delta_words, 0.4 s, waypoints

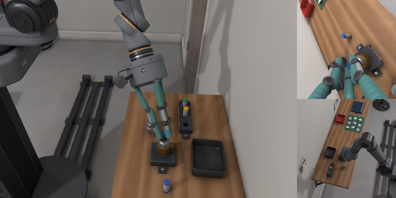R 45 528 466, 29 75 -59, -94 32 -6, 19. Camera 637, 0 66 75, 100 0 0

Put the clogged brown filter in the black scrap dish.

R right 6 up 32 tipaway 0 close 3
